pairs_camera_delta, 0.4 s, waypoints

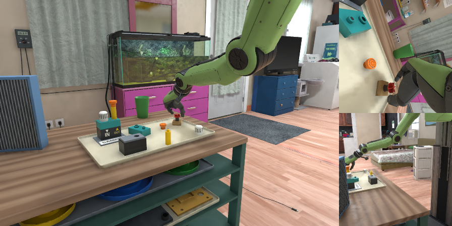R 33 1 945, 30 70 65, -78 -21 59, 25, tips 15 19 124, 15 75 125, 6 44 74, -10 40 66. Base. Camera 302, -1 -97 -26

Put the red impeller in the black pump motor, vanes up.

position x=+0 y=+20 z=+5 rotation rx=-0.2 ry=-0.7 rz=-0.3 grip=-9 thumb thumb_x=+0 thumb_y=+6 thumb_z=+0 index index_x=+0 index_y=-8 index_z=+0 middle middle_x=+0 middle_y=+0 middle_z=+0 ring ring_x=+0 ring_y=+0 ring_z=+0 | base forward=+0 left=+0 turn_left=+0.0
